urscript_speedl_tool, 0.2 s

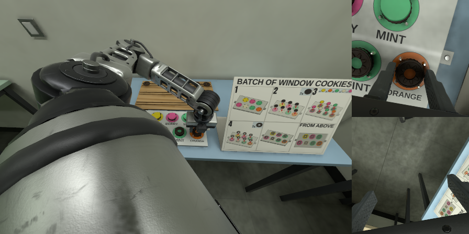R 305 99 -61, 0 100 0, -54 0 84, 110. L 97 465 314, 1 98 19, 100 0 -4, 45. Base. Head 57 50. Camera 500, 0 77 64, 100 0 0

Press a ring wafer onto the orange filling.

speedl(in_tool([0.000, 0.000, 0.000, 0.00, 0.00, 0.00]), a=5) # right
rq_move(0) # right
speedl(in_tool([0.000, 0.000, 0.000, 0.00, 0.00, -0.02]), a=5) # left
rq_move(120) # left
set_base([0.000, 0.000, 0.00])
set_head([0.00, 0.00])
